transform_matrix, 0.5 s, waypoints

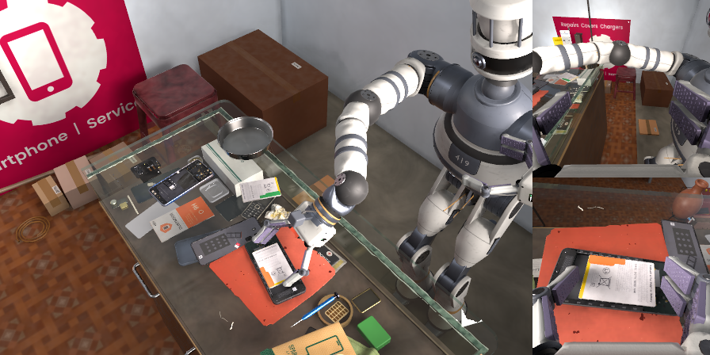R 679 -31 27, 74 -18 -64, -12 -98 13, 104. L 271 135 197, 7 -98 -19, -100 -8 4, 120. Camera 989 460 923, -36 -57 -74, -80 59 -6
right matrix: 0.656 -0.125 0.744 0.679 0.019 -0.983 -0.181 -0.031 0.754 0.133 -0.643 0.027; gripper: 0.104
left matrix: 0.054 -0.996 0.075 0.271 -0.183 -0.083 -0.980 0.135 0.982 0.039 -0.186 0.197; gripper: 0.120

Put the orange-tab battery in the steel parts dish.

right matrix: 0.656 -0.124 0.745 0.679 0.019 -0.983 -0.181 -0.032 0.755 0.133 -0.642 0.026; gripper: 0.089
left matrix: 0.054 -0.996 0.075 0.271 -0.182 -0.083 -0.980 0.135 0.982 0.039 -0.186 0.196
